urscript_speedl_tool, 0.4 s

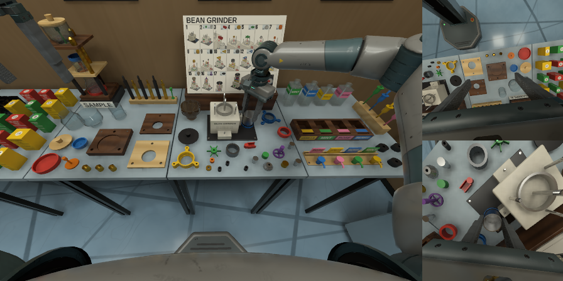R 174 482 521, 0 100 0, -65 0 76, 51. L -412 193 342, 0 100 0, -100 0 -1, 128. Base. Camera 544, 0 79 61, 100 0 0

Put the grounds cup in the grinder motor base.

speedl(in_tool([-0.001, 0.000, 0.017, 0.00, 0.00, 0.00]), a=5) # right
rq_move(159) # right
speedl(in_tool([0.000, 0.000, 0.000, 0.00, 0.00, 0.00]), a=5) # left
rq_move(0) # left
set_base([0.000, 0.000, 0.000])
